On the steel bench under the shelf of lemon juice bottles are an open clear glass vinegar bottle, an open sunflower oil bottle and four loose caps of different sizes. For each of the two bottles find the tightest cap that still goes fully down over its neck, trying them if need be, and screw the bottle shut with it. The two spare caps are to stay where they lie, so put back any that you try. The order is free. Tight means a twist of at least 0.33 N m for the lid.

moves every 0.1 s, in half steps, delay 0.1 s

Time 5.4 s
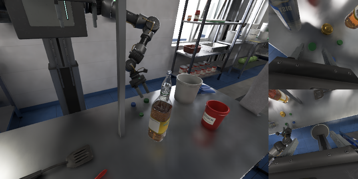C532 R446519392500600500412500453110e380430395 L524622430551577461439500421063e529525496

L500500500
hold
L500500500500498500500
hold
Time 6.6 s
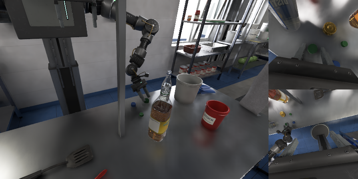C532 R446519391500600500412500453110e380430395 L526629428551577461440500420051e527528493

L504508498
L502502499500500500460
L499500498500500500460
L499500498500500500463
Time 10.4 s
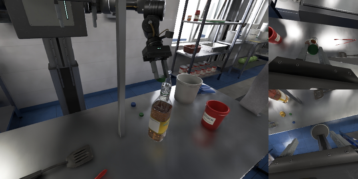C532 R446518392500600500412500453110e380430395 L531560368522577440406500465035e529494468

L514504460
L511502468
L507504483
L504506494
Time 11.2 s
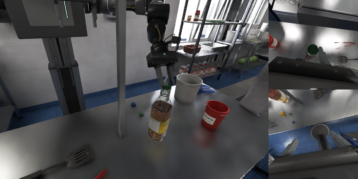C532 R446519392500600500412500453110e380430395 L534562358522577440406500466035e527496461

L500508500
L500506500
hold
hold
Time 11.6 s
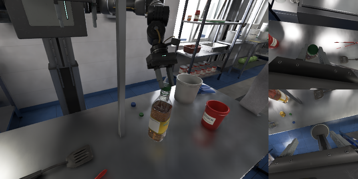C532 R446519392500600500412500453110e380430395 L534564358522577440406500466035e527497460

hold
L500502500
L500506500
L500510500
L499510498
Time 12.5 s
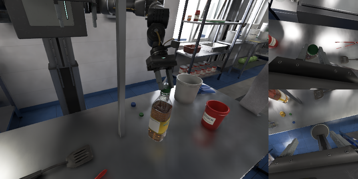C532 R446519392500600500412500453110e380430395 L534566358521577440406499466035e527498460

hold
hold
hold
L498498501
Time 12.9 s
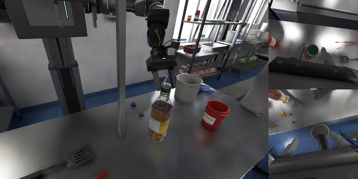C532 R446519391500600500412500453110e380430395 L534566358521577440406500466056e527498460

hold
hold
hold
R488476488500516500484 L493494521500500500511
R473452477500534500462 L483490544499498498527e517488539
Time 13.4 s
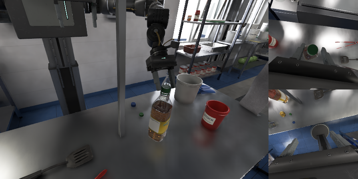C532 R446519392500600500412500453110e380430395 L534566358522577440406500466056e527498460

R463428469500548500500 L475496559494494496500e517494554
R457424467500552500466 L468512558488490494536
R464434471500544500500 L469542546480482492500
R476456478500530500500 L472566529474476488514
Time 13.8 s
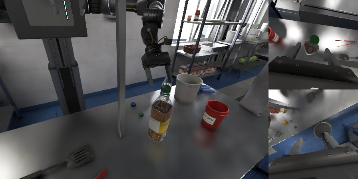C532 R439506386500600500402500480067e372425394 L529566368526574437407500463089e530498470

R491478486500516500500 L477582513471470485500
L483582502469470482500
R499500498 L486582494471470481500e474578459
L491580491472470478500e462562421
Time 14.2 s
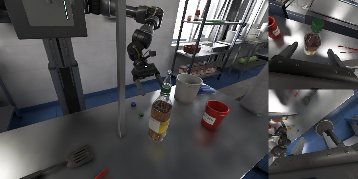C532 R436500383501600500400501494062e369422394 L525580372544558431416500446103e529513472

L495564489477474480500e456546410
L497546490483480484500
L500524491490490489500
L500510496495496494500
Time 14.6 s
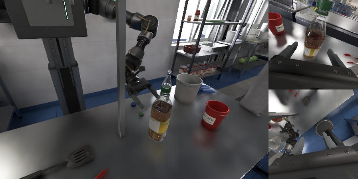C532 R436500383500600500400500494062e369422394 L523594371563540433427500431103e521523457

hold
hold
hold
hold
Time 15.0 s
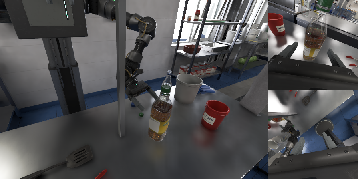C532 R436500383500600500400500494062e369422394 L524595370565537434429500430103e519524454

hold
L499500498
R499500498
hold
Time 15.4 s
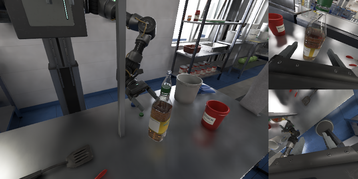C532 R436500383500600500400500494062e369422394 L523595370565537434429500430103e519524454

hold
L511504486
L524506473
L536510465
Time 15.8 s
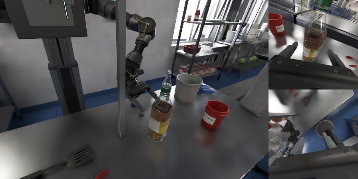C532 R436500383500600500400500494062e369422394 L525596368565537434429500430103e519525454

L538510464
L537512462
L535508463
L530508470
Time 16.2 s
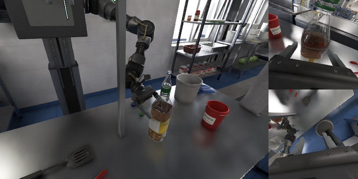C532 R436500383500600500400500494062e369422394 L532598360565537434429500430103e517529453

L524504480
L511502490
L503500496
hold
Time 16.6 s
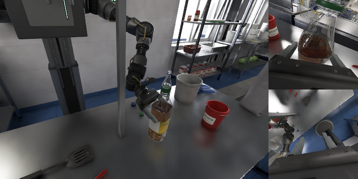C532 R436500383500600500400500494062e369422394 L536599356565537434429500430103e515530452

hold
L500500500500500500460
L500500500500500500460
L500500500500500500460
L500498500500500500460
L498498501500500500460
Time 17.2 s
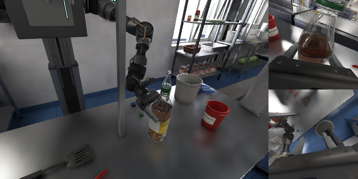C532 R436500383500600500400500494062e369422394 L536599356565537434428500430083e515531452

L498500501500500500490
L498500501500500500490
L498500501501500502490
L498500501500500500490
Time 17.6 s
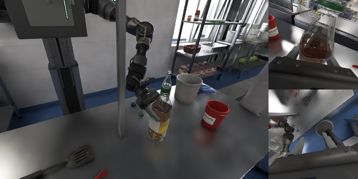C532 R436500383500600500400500494062e369422394 L537599356565537434428500430076e515530452

hold
hold
hold
hold
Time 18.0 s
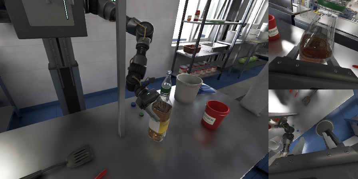C532 R436500383500600500400500494062e369422394 L537599356565537434429500430076e515530452

hold
hold
hold
R500498500500504500500 L497478499
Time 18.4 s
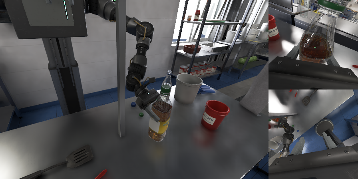C532 R436500383500600500400500494062e369422394 L537599356565537434429500430076e515530452

R500498500500506500500 L495458503500502500500
R498498501500508500500 L485436510498510501500
L470432521497518499500
R495498504 L455430531499526498500
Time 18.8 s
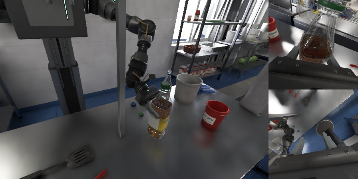C532 R436500382500600500400500498062e369422394 L535594357563538432427500432076e519526454

L446432535499532498500
L443436539497534499500e533458564
L443442539497534499500e528474567
L445444538497534499500
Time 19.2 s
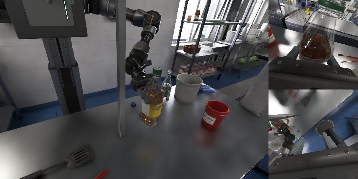C532 R436500383500600500400500499062e369422394 L525582365547539421414500449076e526516465

L441442538497536499500e521478570
L435444536497536499500e516484570
L432444533497536499500
L427448529497536499500
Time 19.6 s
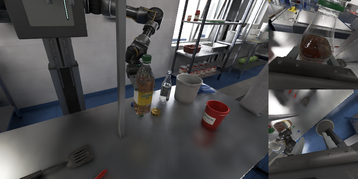C532 R436500383500600500400500499062e369422394 L513572373527539412404500471076e530512479

L422450527497536499500
R498500501 L413452522498536501500
L409452519498536501500
L402456514497536499500e502480499
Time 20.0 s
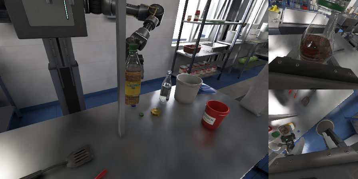C532 R436500383500600500400500499062e369422394 L498564379504539408400500496076e532507487

L395458509497536499500e500484487
L387462501498536501500e498486468
R497500499 L382464499498536501500e495486453
R498510501 L379470494498534501500e493488439
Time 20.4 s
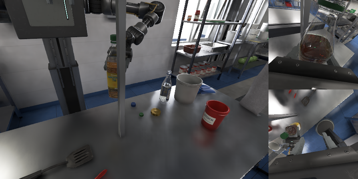C532 R436500383500600500400500499062e369422394 L477557381481538410402500520076e532504485

R496520502 L378472492498534501500e488492430
R496526502 L382474491498532501500e486486425
R498528501 L387474492497530499500
R498524501 L400478495499528498500
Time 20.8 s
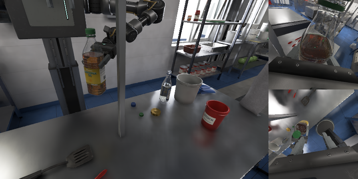C532 R436504383500600500400500498062e369424392 L453552380460538416410500543076e530501471

R498518501 L416482496500524500500
L441484497500516500500
L462490500500510500500
L481492502
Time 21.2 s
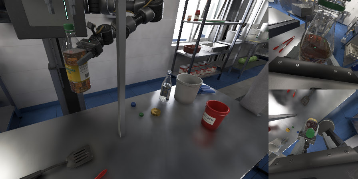C532 R436508382500600500400500498062e370425390 L436550379447538424418500557076e526500459

R499500503 L492494502498502501500
R499500503
hold
hold
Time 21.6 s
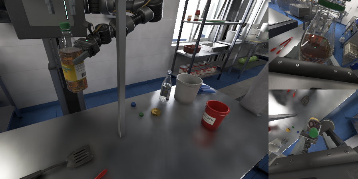C532 R436508383500600500400500498062e370425390 L433549379445537425419500559076e525500457

hold
L499496503
R497498504 L498496505
R498498505
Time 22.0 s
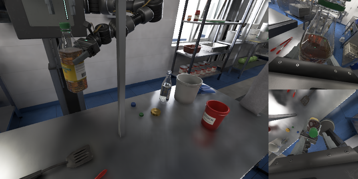C532 R436508383500600500400500498062e370425390 L433549379445537425419500559076e525500457

hold
hold
hold
R498516501500502500494
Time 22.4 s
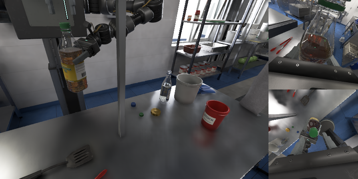C532 R436508383500600500400500498062e370425390 L433549379445537425419500559076e525500457

R497532499500502500489
R497540499500500500500 L499496503
R497538499
R498530501
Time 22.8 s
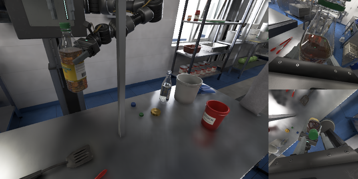C532 R436513383500600500400500499051e371427387 L433549379445537425419500559076e525500457

R498522501
R497512504
hold
hold
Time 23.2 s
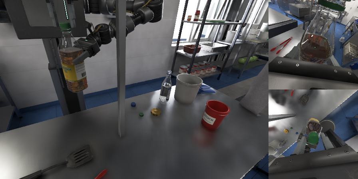C532 R436518383500600500400500499051e372430385 L433549379445537425419500559076e525500457

hold
R498498501500500500460
R498498501500500500460
R498500501500500500460
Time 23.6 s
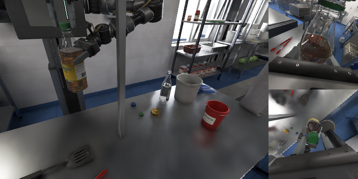C532 R436518383500600500400500499051e371430385 L433549379445537425419500559076e525500457

R498500501500500500460
R498500501500500500490
R498500501500500500490
R498500501500500500490
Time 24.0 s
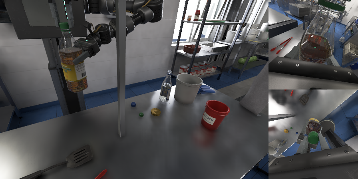C532 R436518383500600500400500499036e371430385 L433549379446538425419500559076e525500457

hold
hold
hold
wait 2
R498502501498508501500
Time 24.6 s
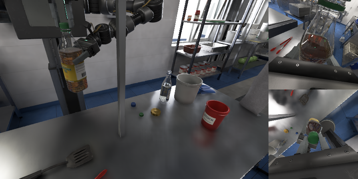C532 R436518383500600500400500499036e371430385 L433549379446538425419500559076e525500457

R498504501500546500500
R499504503500586500500
R498502501500610500500
R498502501500616500500
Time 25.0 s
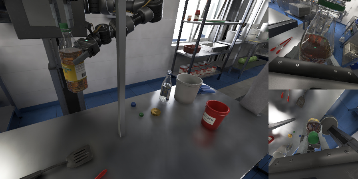C532 R436518383500600500404500528036e372431383 L433549379445538425419500559076e525500457

R498502501500618500500
R498502501500618500500
R500502500500616500500
R500502500498616501500e506512490
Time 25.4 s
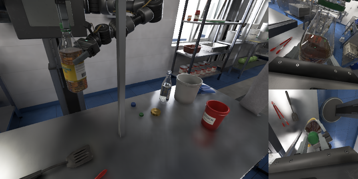C532 R436518383500600501455500589036e372436378 L433549379445537425419500559076e525500457

R500502500498618501500e503504496
R498502501498618501500e501498502
R498502501498618501500
R498502501498618501500e501500502
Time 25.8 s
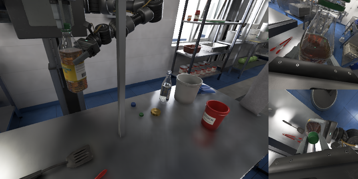C532 R436518383500600501533499594036e373438377 L433549379445538425419499559076e525500457

R497502499498616501500e499498503
R497500499498616501500e500494504
R498500501498618501500e503502501
R498502501498616501500e504500503
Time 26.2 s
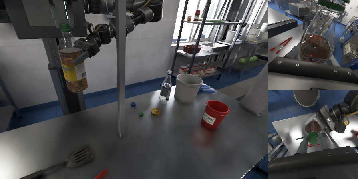C532 R436519383500600501592499540036e373438376 L433549379445538425419499559076e525500457

R498502501498616501500e503498505
R497500499498618501500e504498503
R497502499498616501500e503500501
R497502499498618501500e503502501
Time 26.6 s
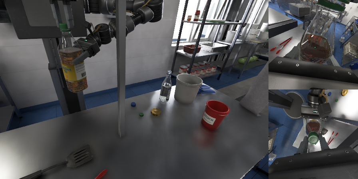C532 R436519383501600500592500461036e373438377 L433549379445538425419500559076e525500457

R497502499499616503500e503498505
R498500501501612502500
R498500501498596501500e502502499
R498502501498574501500e501496506
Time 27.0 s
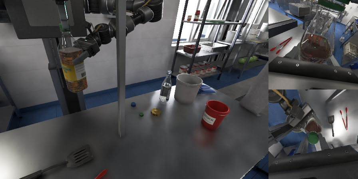C532 R436519383500600501536500407036e373438376 L433549379445538425419500559076e525499457

R497500499500554500500
R496500502500538500500
R497500499498522501500
hold
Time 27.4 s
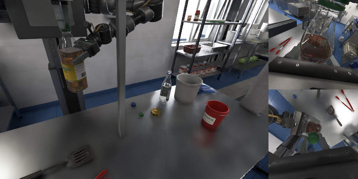C532 R436519383500600500497500400036e373438376 L433549379444538426420500561076e525499457

R500500500500508500500
R498500501
hold
R497500499500506500515
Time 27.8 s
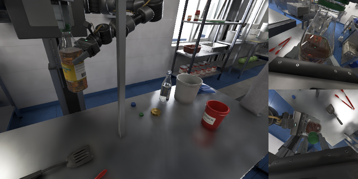C532 R436519383500600500495500400036e373438376 L433549379444538427421500561076e525499457

hold
hold
hold
R500486504500502500512
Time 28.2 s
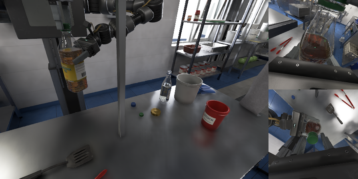C532 R435519382500600501493501400051e373438376 L433549379446537425419500559076e525500457

R499462503
R499440503e489458537
R497428504e485446552
R497432504e488452548 L513496505500496500500
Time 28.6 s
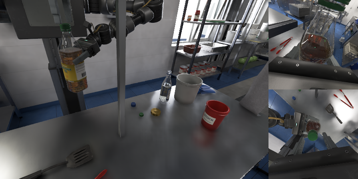C532 R436513382500600501492501400063e372434379 L433549379445537425419500559076e525500457

R499448503 L538500506500490500500
R500468500500476500500 L568508507500482500500e517504549
R500486500498432501500 L590514507500476500500e521508566
R500496500498400501500 L609514509498472501500e520512579
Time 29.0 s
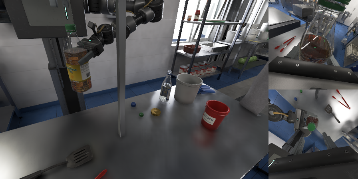C532 R435502383500600501497501400063e370427387 L440550380451538422415500553076e527500463

R499500503499388498500 L617514512498468501500e519508580
R497500504500388500500e494490514 L622518514500466500500e516510579
R496498502500388500500 L621518510500466500500e509510569
R498496501500386500500 L620520504500464500500
